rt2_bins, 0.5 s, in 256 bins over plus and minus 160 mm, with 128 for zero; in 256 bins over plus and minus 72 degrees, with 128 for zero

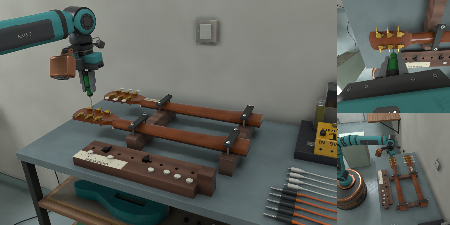R 725 -194 197, -1 0 -100, 12 -99 0, 20. Base. Camera -72 -845 555, 83 37 -42, 39 -92 -4

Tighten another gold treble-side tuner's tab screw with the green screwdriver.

0 127 128 129 128 127 217 254 128 128 128
